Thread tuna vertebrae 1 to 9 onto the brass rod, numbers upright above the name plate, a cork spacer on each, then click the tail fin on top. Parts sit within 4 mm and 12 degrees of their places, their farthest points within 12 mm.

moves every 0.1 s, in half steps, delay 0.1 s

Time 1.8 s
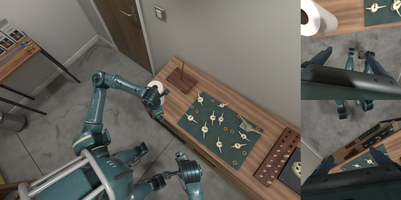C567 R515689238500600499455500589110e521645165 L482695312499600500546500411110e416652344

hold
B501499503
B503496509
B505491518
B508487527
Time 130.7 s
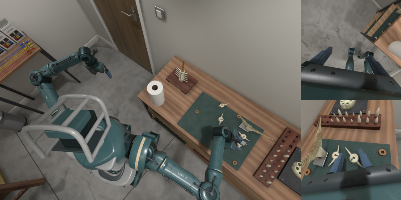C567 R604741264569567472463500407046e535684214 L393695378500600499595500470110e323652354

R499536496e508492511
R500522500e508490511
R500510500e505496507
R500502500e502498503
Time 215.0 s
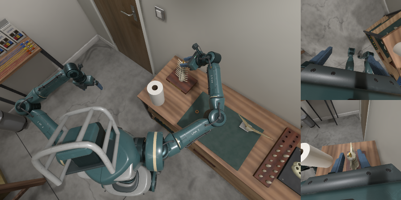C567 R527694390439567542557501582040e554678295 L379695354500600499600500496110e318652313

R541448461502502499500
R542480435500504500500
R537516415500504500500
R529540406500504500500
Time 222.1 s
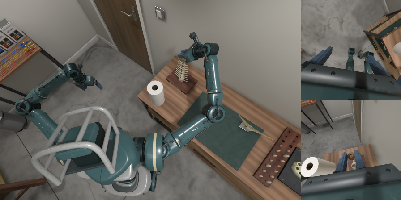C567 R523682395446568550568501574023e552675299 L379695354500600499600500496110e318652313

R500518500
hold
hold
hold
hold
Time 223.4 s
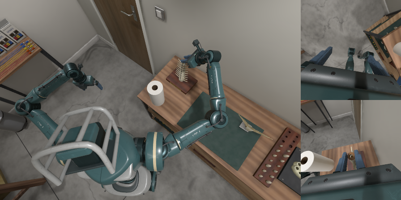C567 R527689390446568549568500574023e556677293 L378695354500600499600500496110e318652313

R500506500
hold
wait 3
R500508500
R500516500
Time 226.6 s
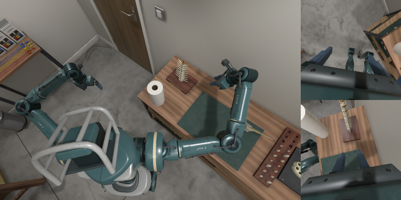C567 R569694346465588534570500572036e564675263 L379695354500600499600500496110e318652313

R573534423487502485500
R573538423487502485500
R572540425485502486500
R570542426485502486500
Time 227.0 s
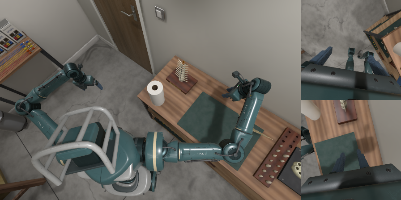C567 R586701329476594525571500571036e564674254 L379695354500600499600500496110e318652313

R571546427487500485500
R571548427487502485500e498500472
R568548427486502488500e498502477
R568548427486502488500e499502481
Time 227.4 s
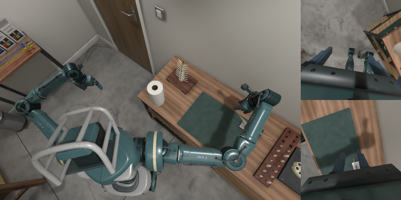C567 R601711313486598515571500570036e563674247 L378695354500600499600500496110e318652313

R569548429487502485500
R568548430487502485500
R565544432486502488500
R554536445489502491500
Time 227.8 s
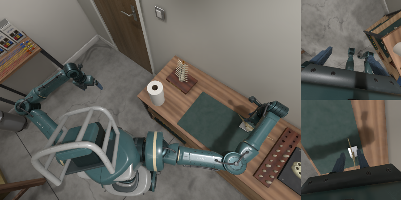C567 R616722297496600505572500569036e563673245 L379695354500600499600500496110e318652313

R535524463493500493500
R519514482497500495500
R507504493
R502500499
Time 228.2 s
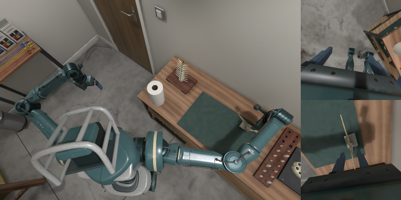C567 R623727290500600500573500569036e563673245 L378695354500600499600500496110e318652313

hold
hold
hold
R500514500
R499530498
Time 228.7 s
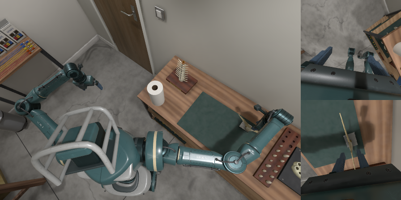C567 R623728290500600501573500569036e563673245 L378695354500600499600500496110e318651313

R500550497
R500564497
R499564498
R500556500
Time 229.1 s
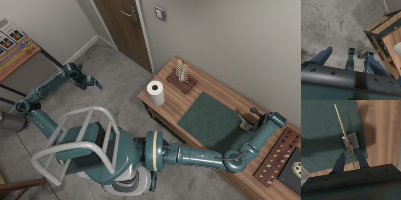C567 R623740289500600500572500569036e563674246 L379695354500600499600500496110e318651313

R500540500
R500524500
hold
R500502500
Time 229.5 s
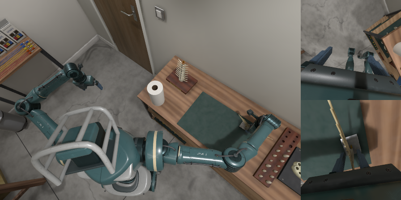C567 R623746289500600501572500569036e563674247 L379695354500600499600500496110e318651313

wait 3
R500498500500500500464
R498496501
hold
hold
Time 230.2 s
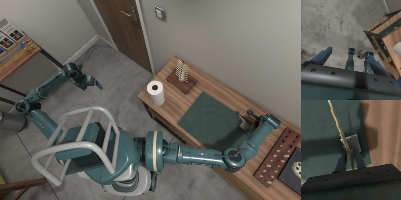C567 R623746289500600500572500569017e563674247 L378695354500600499600500496110e318651313

hold
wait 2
R500498500 L500498500
R500488500e500494500 L500488500e500490500
R500476500e500480500 L500476500e500476500
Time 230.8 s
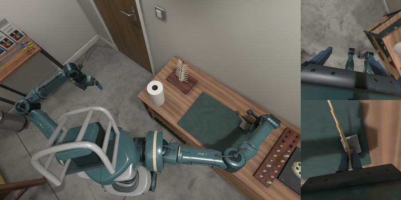C567 R623745289500600500572500569014e563674247 L379694354500600499600500496110e318651313

R502466499e501466502 L500466500e500464500
R502456499e500458500 L500456500e500458500
R500446500e499456498 L500446500e502454499
R500452500e500460497 L500452500e502458499
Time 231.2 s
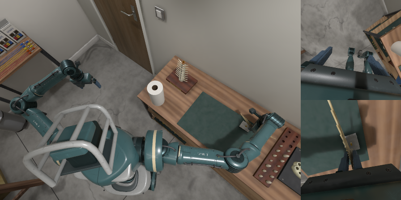C567 R623736289500600501572500569014e563665247 L379685354500600499600500496110e318642313

R500462500e500464500 L500464500e500464500
R498464501e500464500 L500466500e498464501
R500460500e500460500 L500462500e498460501
R500456500e500456500 L500456500e500456500
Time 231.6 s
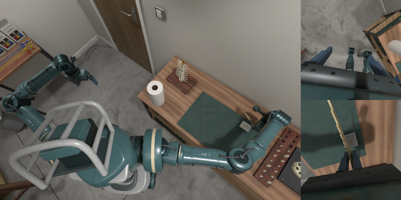C567 R623727289500600500572500569014e563657246 L379676354500600499600500496110e318633313

R500456500e500456500 L500456500e500458500
R500458500e500458500 L500458500e500458500
R500460500e500458500 L500460500e500458500
R500460500e500458500 L500460500e500458500
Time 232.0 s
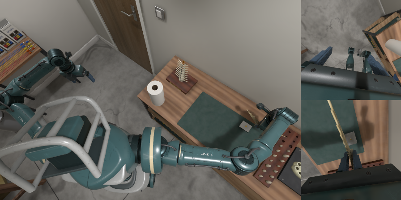C567 R623718289500600500572500569014e563647246 L379667354500600499600500496110e318624313

R500458500e500458500 L500458500e500458500
R500458500e500458500 L500458500e500458500
R500458500e500458500 L500460500e500458500
R500464500e501458502 L500466500e499460498
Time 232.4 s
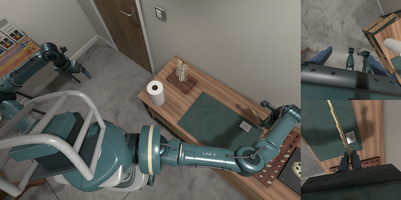C567 R623708289500600501572500569014e563638247 L379657354500600499600500496110e318614313

R500476500e501464504 L500474500e497468500
R500488500e500480503 L500486500e498482501
hold
hold
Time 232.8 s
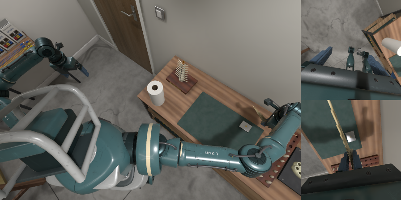C567 R623704289500600501572500569014e563633247 L379653354500600499600500496110e318610313

hold
hold
R498498501
R490494510
R477488523
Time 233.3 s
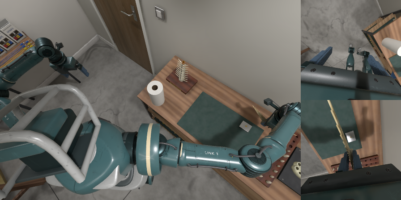C567 R623704289500600501572500569014e563633247 L379653354500600499600500496110e318610313

R458480542
R442472561
R432468570
R428468575
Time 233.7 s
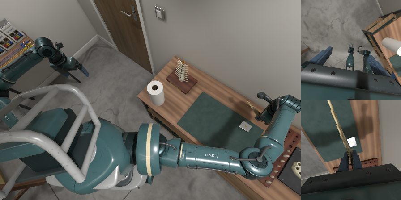C567 R613699300501600500573499569014e563632245 L379653354500600499600500496110e318610313

R427470577500498503500
R427472577
R428474575
R427474577
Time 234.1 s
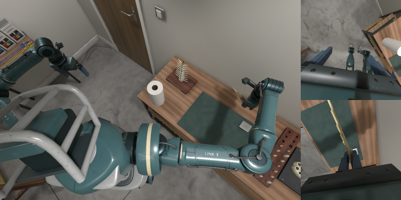C567 R597693317500600500572500569014e564633251 L379653354500600499600500496110e318610313

R425476578
R425480578
R427482577500498500500
R427484577
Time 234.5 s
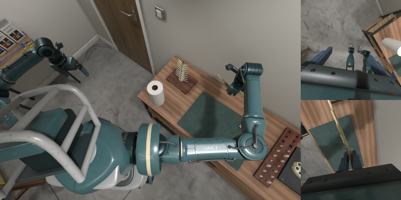C567 R581688334500600500572500569014e564635263 L379653354500600499600500496110e318610313

R425486578
R425488578
R425490578e484502575
R426490579
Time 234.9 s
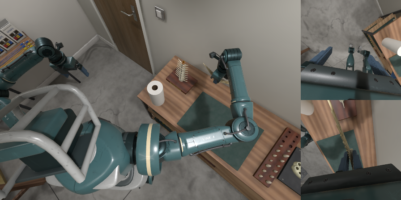C567 R564685351500600500571500570014e561637279 L379653354500600499600500496110e318610313

R426492579502498499500
R427498577
R428498575
R435498571
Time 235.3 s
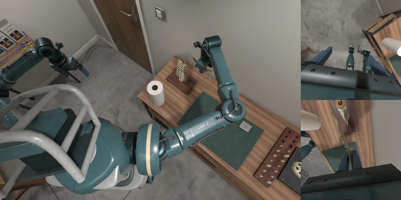C567 R548684368501600500571500571014e553638297 L379653354500600499600500496110e318610313

R453500551
R470500531
R488500514
hold
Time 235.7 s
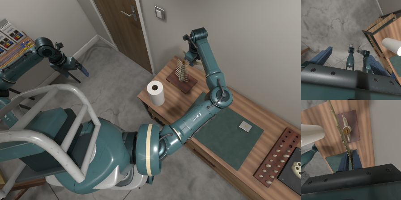C567 R538684378501600500571499571014e548638305 L379653354500600499600500496110e318610313

R500500500
hold
hold
R490500510
R479502522503500500500
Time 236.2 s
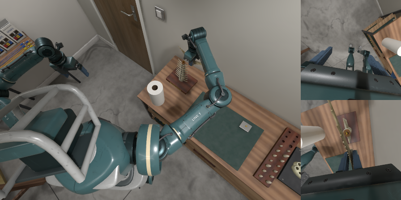C567 R537684379500600500571499571014e547638306 L379653354500600499600500496110e318610313

R465502537504500499500
R458504545505500497500
R465504537
R477506523
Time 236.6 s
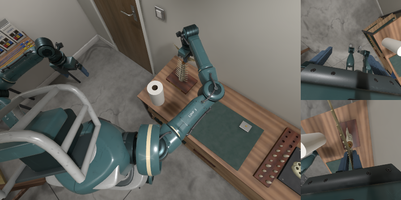C567 R530685388502600503571497571014e541638313 L379653355500600499600500496110e318610313

R491510511503502500500
R498514504
R500512500
R499508498
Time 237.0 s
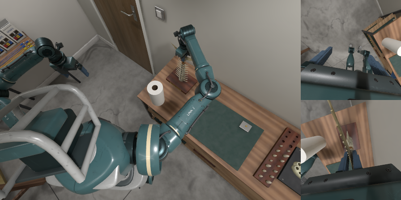C567 R528688389502600504572496570014e540639314 L379653354500600499600500496110e318610313

hold
R502502499
hold
R501500502
hold
